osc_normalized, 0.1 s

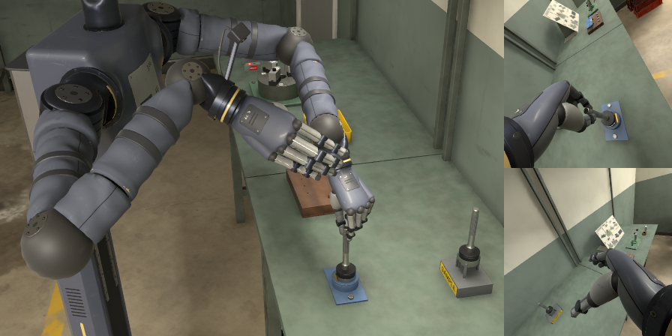R 510 -250 506, 63 50 -60, 64 -76 3, 96, tips 15 -12 123, 21 106 124, 4 106 125, -13 107 122, -28 104 102. L 537 -15 150, 0 1 -100, -64 77 1, 1, tips 16 -36 124, 16 -58 126, 7 -45 63, -10 -42 56, -22 -42 51. Base. Camera 634 -1154 1023, -21 82 -53, 97 22 -5

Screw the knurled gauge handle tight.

[0.000, 0.000, 0.000, 0.000, 0.000, 0.000, -1.00, 0.000, 0.000, 0.000, 0.000, 0.000, 0.000, 0.000, 0.000, 0.000, 0.000, 0.000, 0.000, 0.000, 0.000, 0.000, 0.002, 0.000, 0.000, 0.000, 0.005, -0.184, 1.00, 0.000, 0.000, 0.000, 0.000, 0.000, 0.000, 0.000, 0.000, 0.000, 0.000, 0.000, 0.000, 0.000, 0.000, 0.000, 0.000, 0.000, 0.000]
